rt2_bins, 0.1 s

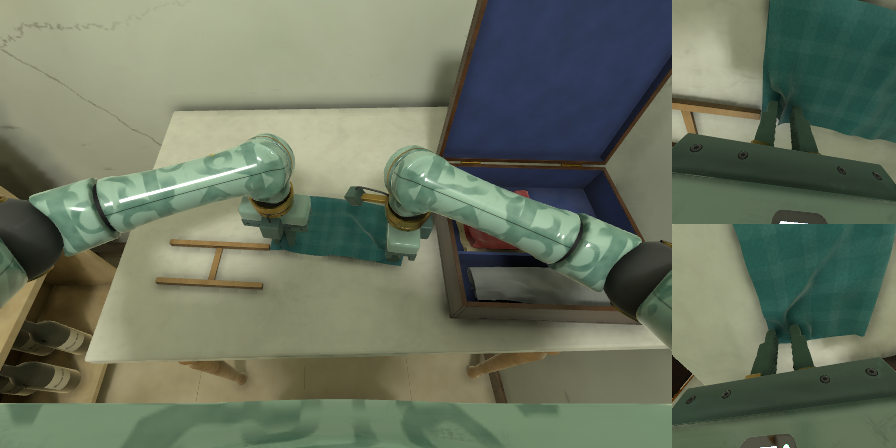R 414 -109 24, 0 0 -100, 99 -12 0, 18. L 441 100 22, 1 0 -100, -13 -99 0, 18. Base. Head 0 58. Camera 132 0 567, 53 0 -85, 0 -100 0

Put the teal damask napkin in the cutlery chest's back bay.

0 128 128 130 128 128 128 214 128 128 129 128 128 128 213 128 128 128 128 128
